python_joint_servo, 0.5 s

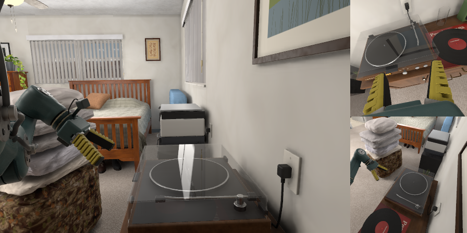R joints -25 1 48 50 -49 -114 -80, 405 -30 209, 0 -75 -66, -100 0 0, 92. Torso joints 405. Camera -190 -201 415, 98 -4 -17, -4 -100 -2
arm.servo_j([-0.436, 0.015, 0.835, 0.872, -0.847, -1.998, -1.394])
arm.gripper.move(0.092)
torso.move(0.405)

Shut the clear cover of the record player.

finish()
